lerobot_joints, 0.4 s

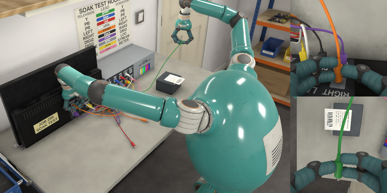R joints 118 88 -72 100 112 -105 28, 449 -329 1125, 1 0 -100, 97 23 1, 5, tips 0 -12 128, 12 10 130, -12 11 131. L joints 110 54 -101 49 123 -75 -81, 653 286 932, 4 -18 -98, 5 98 -17, 4, tips 0 11 129, 12 -9 130, -12 -11 130. Torso joints 441. Base. Camera -317 931 1785, 52 -63 -57, -77 -64 1
{"right_j1.pos": 117.6, "right_j2.pos": 88.1, "right_j3.pos": -72.4, "right_j4.pos": 99.6, "right_j5.pos": 111.9, "right_j6.pos": -105.3, "right_j7.pos": 28.2, "right_grip.pos": 4, "right_thumb_x.pos": 0.0, "right_thumb_y.pos": -11.8, "right_thumb_z.pos": 128.3, "right_index_x.pos": 11.5, "right_index_y.pos": 9.9, "right_index_z.pos": 130.4, "right_middle_x.pos": -11.5, "right_middle_y.pos": 10.8, "right_middle_z.pos": 130.7, "left_j1.pos": 109.9, "left_j2.pos": 54.4, "left_j3.pos": -100.9, "left_j4.pos": 48.8, "left_j5.pos": 123.3, "left_j6.pos": -75.5, "left_j7.pos": -80.5, "left_grip.pos": 3, "left_thumb_x.pos": 0.0, "left_thumb_y.pos": 11.4, "left_thumb_z.pos": 128.7, "left_index_x.pos": 11.5, "left_index_y.pos": -8.9, "left_index_z.pos": 129.6, "left_middle_x.pos": -11.5, "left_middle_y.pos": -11.0, "left_middle_z.pos": 130.4, "t1.pos": 441.2, "forward.pos": 0.0, "left.pos": 0.0, "turn_left.pos": 0.0}

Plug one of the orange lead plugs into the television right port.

{"right_j1.pos": 117.5, "right_j2.pos": 87.9, "right_j3.pos": -72.5, "right_j4.pos": 99.2, "right_j5.pos": 111.8, "right_j6.pos": -105.3, "right_j7.pos": 28.1, "right_grip.pos": 0, "right_thumb_x.pos": 0.0, "right_thumb_y.pos": -1.1, "right_thumb_z.pos": 121.9, "right_index_x.pos": 11.5, "right_index_y.pos": 0.3, "right_index_z.pos": 125.1, "right_middle_x.pos": -11.5, "right_middle_y.pos": 0.1, "right_middle_z.pos": 125.3, "left_j1.pos": 109.5, "left_j2.pos": 53.8, "left_j3.pos": -100.4, "left_j4.pos": 47.7, "left_j5.pos": 122.4, "left_j6.pos": -73.2, "left_j7.pos": -80.7, "left_grip.pos": 0, "left_thumb_x.pos": 0.0, "left_thumb_y.pos": -1.4, "left_thumb_z.pos": 120.6, "left_index_x.pos": 11.5, "left_index_y.pos": 1.0, "left_index_z.pos": 124.4, "left_middle_x.pos": -11.5, "left_middle_y.pos": 0.5, "left_middle_z.pos": 124.2, "t1.pos": 441.2, "forward.pos": 0.1, "left.pos": 0.0, "turn_left.pos": 0.0}
